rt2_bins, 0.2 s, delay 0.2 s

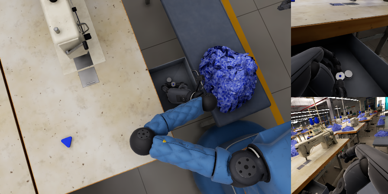R 508 -53 1054, -9 79 -61, 97 20 12, 96, tips 17 -13 122, 29 106 124, 6 107 125, -18 107 121. L 520 303 669, 57 -16 -81, -13 -99 10, 7, tips 18 -29 108, 25 -60 109, 6 -45 65, -13 -42 58. Camera 306 513 1858, 17 -6 -98, -34 -94 0

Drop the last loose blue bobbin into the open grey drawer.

0 128 128 128 128 128 128 0 128 128 128 128 128 128 128 128 128 128 128 128 128 128 128 128 128 128 255 128 128 128 128 128 128 128 128 130 128 129 129
